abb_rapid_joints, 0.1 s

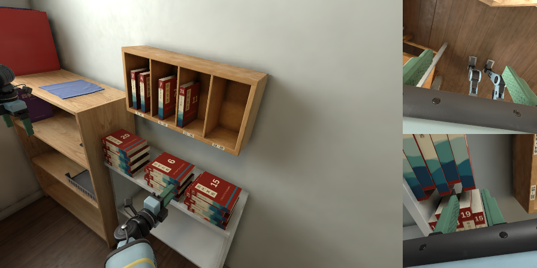R joints 60 72 -57 119 -39 -54 19, 582 -399 108, 99 -12 0, 0 0 100, 36. L joints 133 48 -83 103 101 -103 56, 505 249 222, 0 0 -100, 0 -100 0, 110. Torso joints 333. Base. Camera 128 -628 685, 82 25 -52, 36 -93 12
T_ROB_R: MoveAbsJ [60.4,72.4,-57.2,118.7,-39.4,-53.5,19.2], vmax, fine, tool0;
T_ROB_R: g_MoveTo 35.6;
T_ROB_L: MoveAbsJ [133.1,48.2,-83.0,102.9,100.8,-103.0,56.3], vmax, fine, tool0;
T_ROB_L: g_MoveTo 110.0;
Set_torso [333.2];
Set_base [0.0,0.0,0.0];

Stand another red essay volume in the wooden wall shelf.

T_ROB_R: MoveAbsJ [61.2,71.6,-57.0,117.0,-39.2,-51.7,19.1], vmax, fine, tool0;
T_ROB_L: MoveAbsJ [133.1,48.2,-83.1,102.8,100.7,-103.0,56.3], vmax, fine, tool0;
Set_base [0.0,-0.1,0.0];
